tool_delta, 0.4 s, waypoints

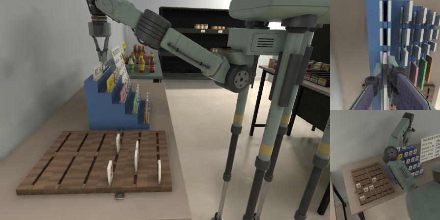R -278 150 957, 0 100 0, 100 0 6, 5. Base. Camera 400, 1 38 92, 100 -3 0

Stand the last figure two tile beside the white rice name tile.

R499500503500500500495 B500500500
